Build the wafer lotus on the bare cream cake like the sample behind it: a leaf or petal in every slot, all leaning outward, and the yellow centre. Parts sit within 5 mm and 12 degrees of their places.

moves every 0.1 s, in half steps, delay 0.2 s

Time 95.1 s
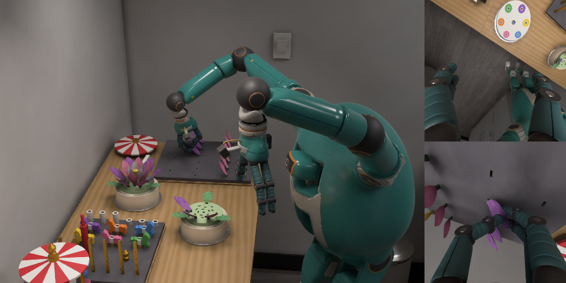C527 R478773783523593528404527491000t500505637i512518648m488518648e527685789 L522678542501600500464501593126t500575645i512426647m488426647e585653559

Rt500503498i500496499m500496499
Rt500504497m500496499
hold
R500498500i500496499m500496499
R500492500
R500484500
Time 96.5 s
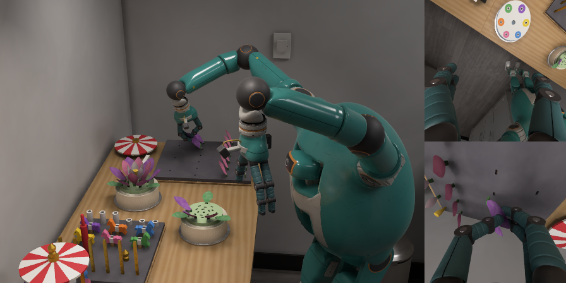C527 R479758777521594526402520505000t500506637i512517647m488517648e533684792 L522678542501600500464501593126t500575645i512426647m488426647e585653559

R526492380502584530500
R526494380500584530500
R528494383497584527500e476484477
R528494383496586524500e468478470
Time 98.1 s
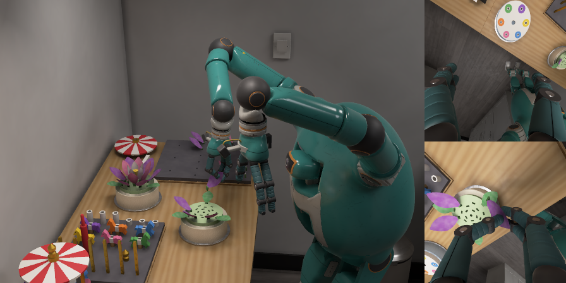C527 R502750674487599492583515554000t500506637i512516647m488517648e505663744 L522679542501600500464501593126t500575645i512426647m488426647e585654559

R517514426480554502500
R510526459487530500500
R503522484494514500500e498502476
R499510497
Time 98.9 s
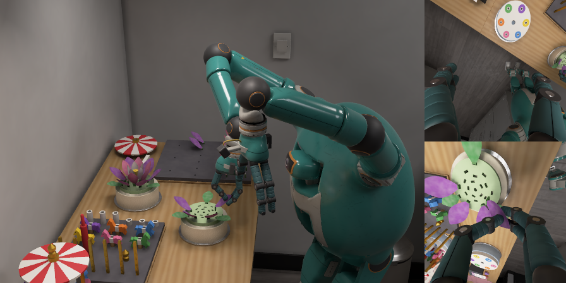C527 R507753653480597485598520504000t500506637i512516647m488517648e503662726 L522678542501600500464501593126t500575645i512426647m488426647e586653559

R504510512497502497500
R505510510496502499500
R502510505
R501508498
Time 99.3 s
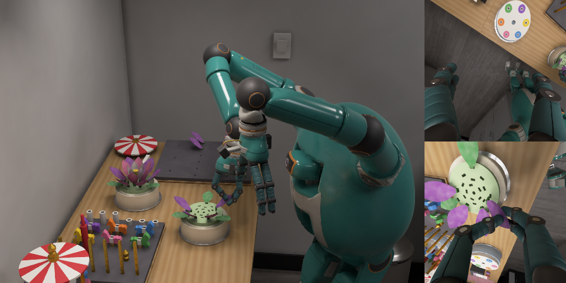C527 R508755655482597482598519501000t500506637i512516647m488517648e502663729 L522678542501600500464501593126t500575645i512426647m488426647e585653559

R499508496
R498506495
R499504497498500499500
R498504499496500499500
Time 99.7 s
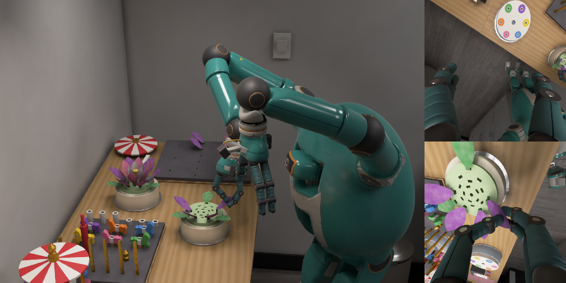C527 R508757655482597482598519501000t500506637i512516647m488517648e502664728 L522678542501600500464501593126t500575645i512426647m488426647e586653559

R499508504491500501500
R501510511484500503500
R502512513482500504500
R501514511482500502500
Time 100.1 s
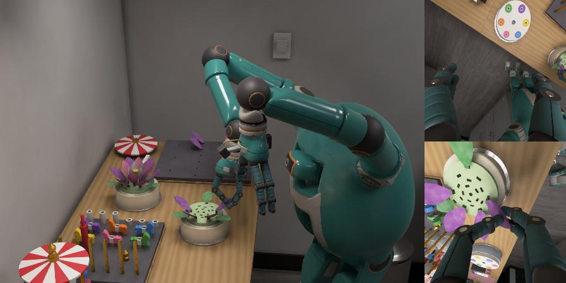C527 R507758655481596477598519500000t500506637i512516647m488517648e501666732 L522678542501600500464501593126t500575645i512426647m488426647e586653559

R500510506487500500500
R501504504496500501500
R500500500
hold
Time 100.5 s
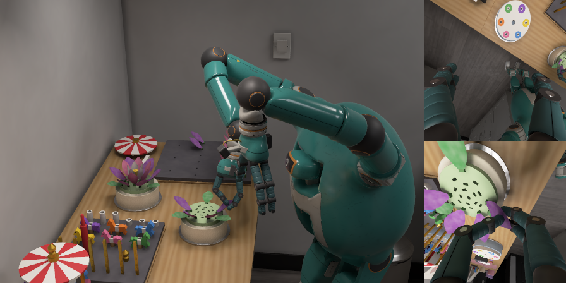C527 R508760657480592467598520498000t500506636i512516647m488517648e500669738 L522678542501600500464501593126t500575645i512426647m488426647e586653559

hold
hold
hold
hold
hold
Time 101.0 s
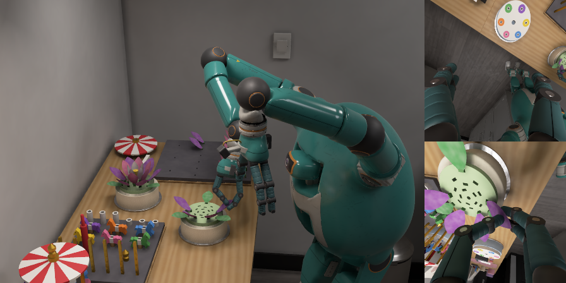C527 R508760657480592467598521498000t500506636i512516647m488517648e500669738 L522678542501600500464501593126t500575645i512426647m488426647e586653559

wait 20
Rt500495504i500502500m500502500
hold
hold
Rt500495503i500502500m500502500
hold
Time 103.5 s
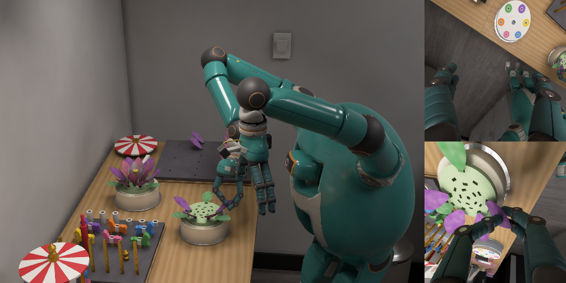C527 R508760657480592467598521498000t500502639i512518647m488519648e500669738 L522678542501600500464501593126t500575645i512426647m488426647e586653559

Rt500498501
Ri500502500m500502500
hold
hold
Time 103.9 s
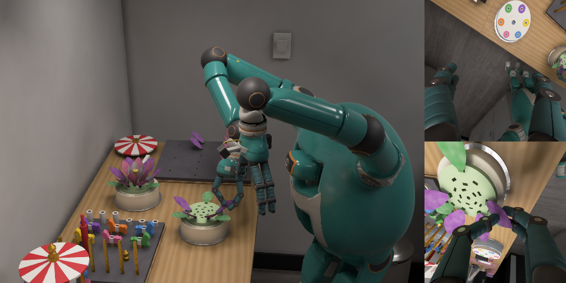C527 R508760657480592467598521498005t500499641i512520647m488522648e500669738 L522678542501600500464501593126t500575645i512426647m488426647e586653559

R509490505t500501499i500502499m500501498
R516478510i500502499
R516464514502496501500m500501499e519474519
R511456525506488502500e527468532
R494468553513466505500e531482564
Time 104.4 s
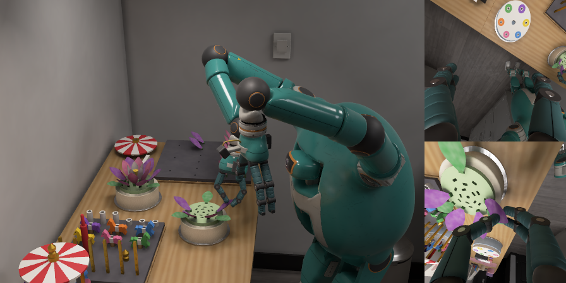C527 R510755659480592467598521499005t500500641i512522647m488522646e502666740 L522678542501600500464501593126t500575645i512426647m488426647e586653559

R480488584523446508500e531502589
R473498598525436507500e535514596
R473502598525434507500
R473500597523432506500
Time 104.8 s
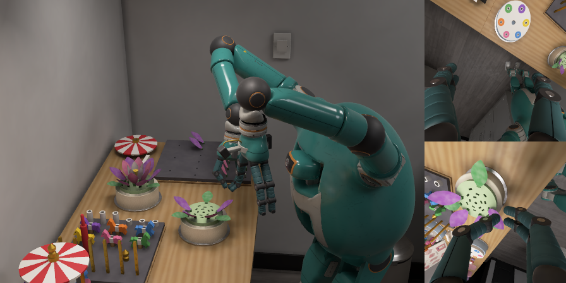C527 R507751675485595474590524536005t500500640i512523646m488523647e510665758 L521679542502600500464501593126t500575645i512426647m488426647e585654559

R474504599522430503500
R472504600522428503500
R471504602521426501500
R471502604520424498500
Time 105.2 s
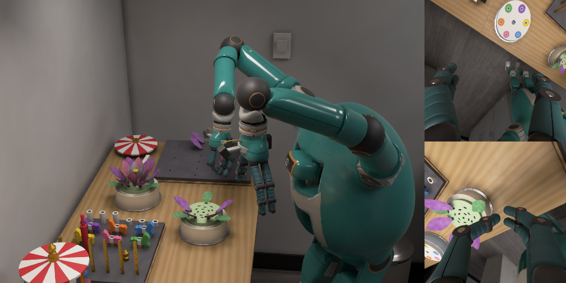C527 R501752697492598484558518579005t500500640i512523646m488523647e519672777 L522678542501600500464501593126t500575645i512426647m488426647e586653559

R470502606518422496500
R469504608517420493500
R469504610515420493500
R467502614514418490500
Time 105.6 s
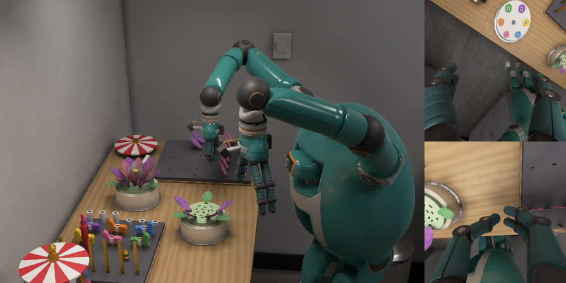C527 R494752721500600495505505600005t500500640i512523646m488523647e529679788 L522678542501600500464501593126t500575645i512426647m488426647e586653559

R467502615513416487500
R467504615510416484500
R467504615508416482500
R467504615507416479500
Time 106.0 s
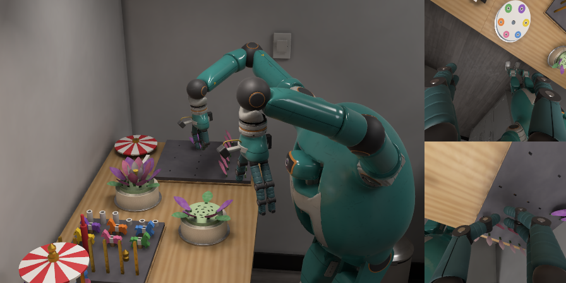C527 R487753747509599506446499584005t500500640i512523646m488523647e536683793 L522678542501600500464501593126t500575645i512426647m488426647e586653559

R467502615506418477500
R466504617503416473500
R464510617502416471500
R468528605501424473500
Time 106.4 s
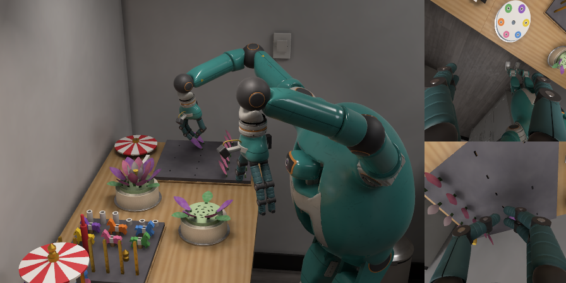C527 R479754774518597519407510536005t500500640i512523646m488523647e536684794 L522678542501600500464501593126t500575645i512426647m488426647e586653559

R474546588500438477500
R483552556499460485500
R493548521500484494500
R497530501
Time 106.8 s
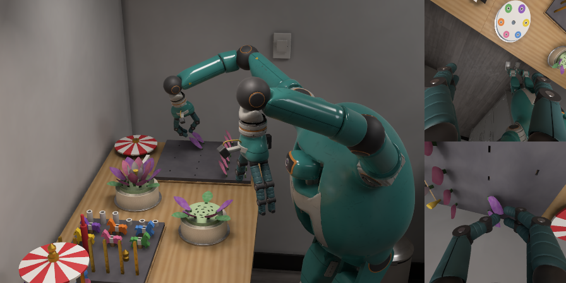C527 R474763793524593528404527492005t500500640i512523646m488523647e530685791 L522678542501600500464501593126t500575645i512426647m488426647e586653559

hold
hold
R500500500
R502502501t500499501
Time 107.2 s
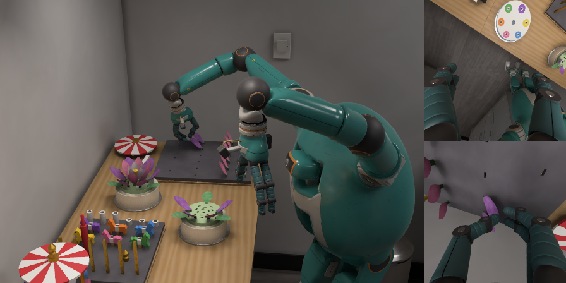C527 R474766793524593528404527491005t500500640i512523646m488523647e528686790 L522678542501600500464501593126t500575645i512426647m488426647e586653559

R509510505500498500500
R516518508
R520522509
R518520508
R514516507
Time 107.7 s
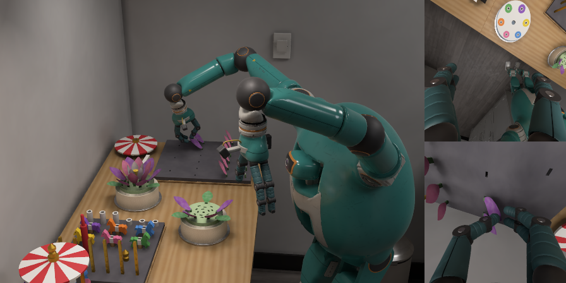C527 R476769795523593529404527490006t500499641i512523646m488523647e530686791 L522678542501600500464501593126t500575645i512426647m488426647e586653559

R509512505
R506506502
hold
hold
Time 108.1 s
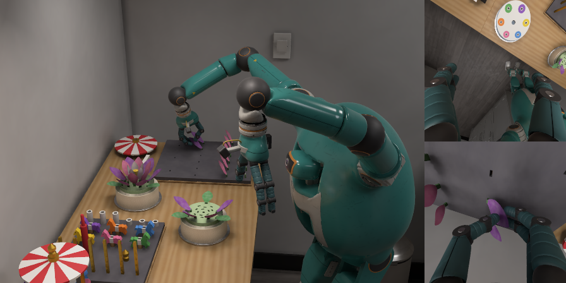C527 R479772796523593529404527490006t500499641i512523646m488523647e532686792 L522678542501600500464501593126t500575645i512426647m488426647e586653559

hold
Rt500505497i500498501m500498501
hold
Rt500505497
Rt500504497i500498500m500498500
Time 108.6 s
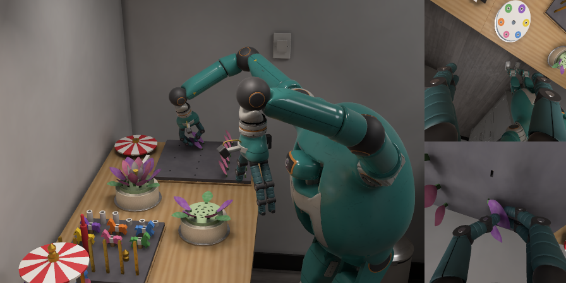C527 R479772796523593529404527490002t500502639i512522647m488522647e532686792 L522678542501600500464501593126t500575645i512426647m488426647e586653559

Ri500498500m500498500
Ri500498500m500498500
Ri500498500m500497500
Ri500497500
Rm500497500
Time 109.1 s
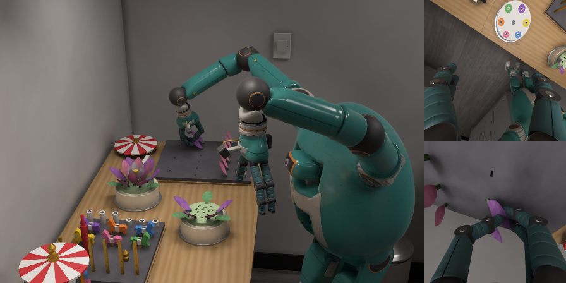C527 R479772796523593529404527490000t500506637i512520647m488519647e532686792 L522678542501600500464501593126t500575645i512426647m488426647e586653559

Rt500501500i500497500m500497500
Rt500502499i500496499m500496499
Rt500503499m500496499
Rt500503498i500496499
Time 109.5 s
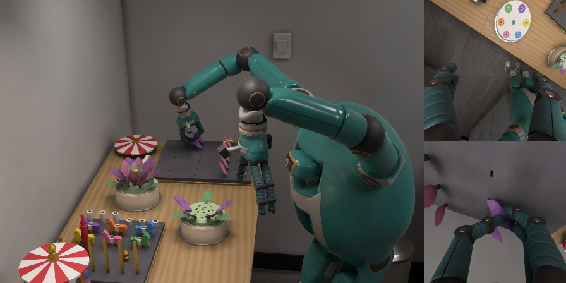C527 R479772796523593529404527490000t500506637i512518648m488517648e532686792 L522678542501600500464501593126t500575645i512426647m488426647e586653559

Rm500496499
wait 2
R500492500
R500482500
R500478500
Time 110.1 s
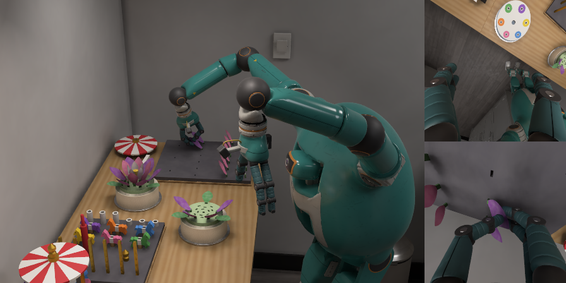C527 R479772796523593529404527490000t500506637i512518648m488517648e532686792 L522678542501600500464501593126t500575645i512426647m488426647e585653559

R500474500
R500454500
R500434494499504502500
R510428459499520508500
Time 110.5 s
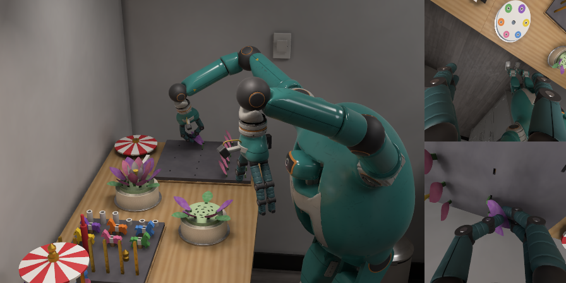C527 R479765796523593529404527490000t500506637i512517648m488517648e534686794 L522678542501600500464501593126t500575645i512426647m488426647e585653559

R517436419499538515500
R522458393499552516500
R524482381499558516500
R526496376499562516500
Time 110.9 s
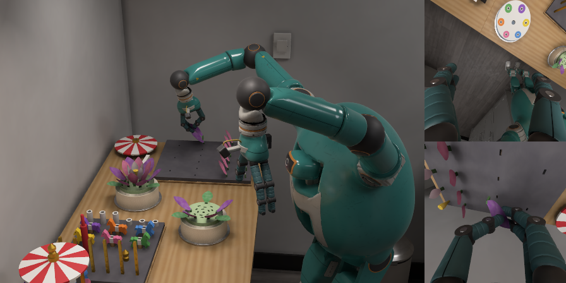C527 R481752784520595523402519509000t500506637i512517648m488517648e539684795 L522678542501600500464501593126t500575645i512426647m488426647e586653559

R526500376497564516500
R524500373495564515500
R524500373494564513500
R524500373492566510500e470488477
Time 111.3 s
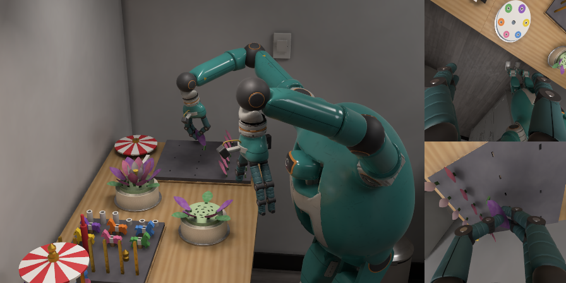C527 R487751756517598512415508553000t500506637i512517648m488517648e535683793 L522678542501600500464501593126t500575645i512426647m488426647e585653559

R524500373493566508500e464480471
R524500375493566508500e457478464
R526500376492566506500e455476457
R526500376490566503500
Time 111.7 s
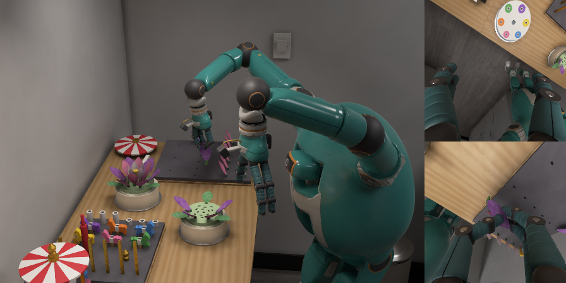C527 R493750727513599500450506586000t500506637i512517648m488517648e527680786 L522679542501600500464501593126t500575645i512426647m488426647e585653559

R524502375489566501500
R524500375488566498500
R523500377488564498500
R522500381489562496500e454474423
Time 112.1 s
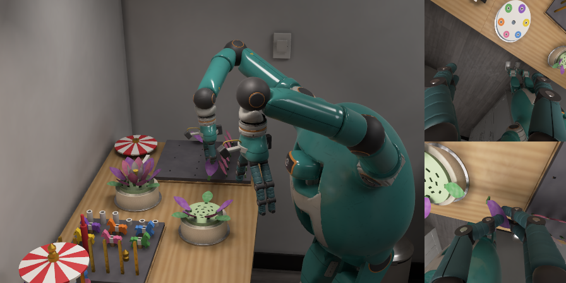C527 R499750699509599488497513599000t500506637i512517648m488517648e515674773 L522678542501600500464501593126t500575645i512426647m488426647e585653559

R520502393487556494500e463476422
R514512422491540497500
R509520455494524498500
R504516482496512499500
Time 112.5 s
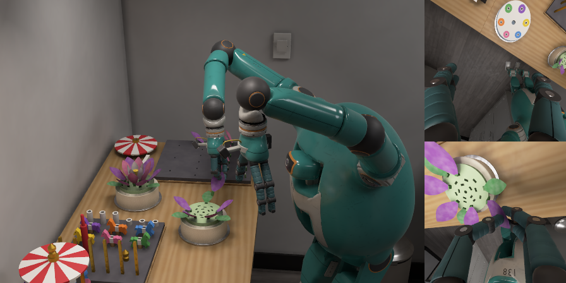C527 R504751674505597477539519590000t500506637i512517648m488517648e506669757 L522678542501600500464501593126t500575645i512426647m488426647e586653559

R499504496
hold
hold
R491506508
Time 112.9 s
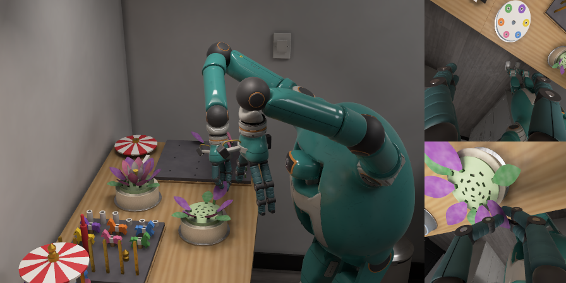C527 R505753670504597475546521586000t500506637i512517648m488517648e505670755 L522678542501600500464501593126t500575645i512426647m488426647e586653559

R483512511497502501500
R489512507
R499508502
R503506497
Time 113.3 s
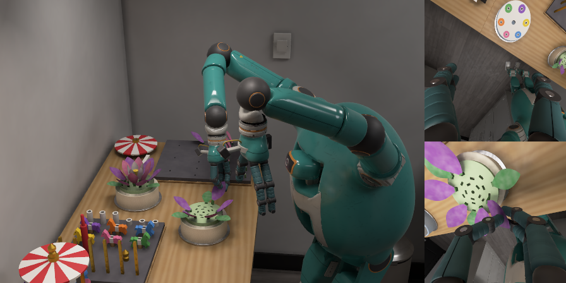C527 R503755672503596474547522586000t500506637i512517648m488517648e505671756 L522678542501600500464501593126t500575645i512426647m488426647e586653559

R503506497
R501506498
R501504498499500497500
R497506501494500492500
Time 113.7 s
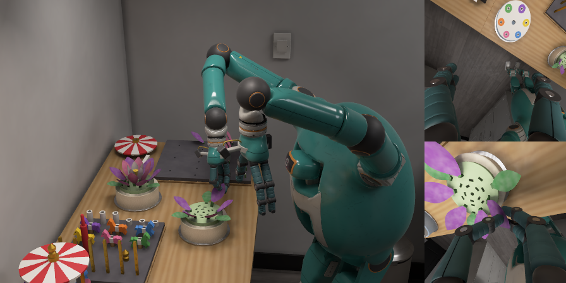C527 R503756671503596474547522586000t500506637i512517648m488517648e505672756 L522678542501600500464501593126t500575645i512426647m488426647e586653559

R492508506489500488500
R489512507488500485500
R491514508488500485500
R494510504492500491500
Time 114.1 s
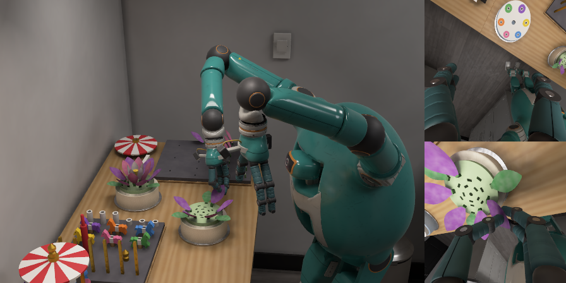C527 R502758672510594469548523584000t500506637i512517648m488517648e505676760 L522678542501600500464501593126t500575645i512426647m488426647e586653559

hold
hold
hold
Rt500495504i500502500m500502500
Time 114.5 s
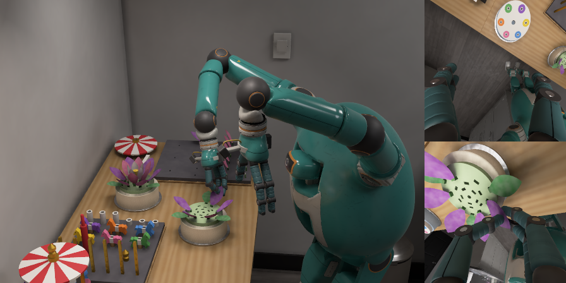C527 R501759672515592464550524583000t500506637i512517648m488517648e505678761 L522678542501600500464501593126t500575645i512426647m488426647e586653559

hold
Rt500495504
Rt500495503i500502500m500502500
hold
